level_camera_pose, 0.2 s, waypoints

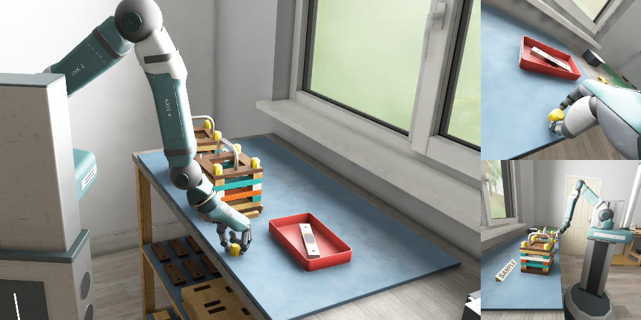R 8 685 1076, 4 99 12, 96 0 -29, 11, tips 15 28 124, 15 64 125, 6 44 66. Base. Camera 714, 1 38 92, 100 -3 0
R502671519504599512596500471011t500500500i500500500m500500500 B500500500

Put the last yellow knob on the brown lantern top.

R502671519504599512596500471000t501509498i501491498m500500498
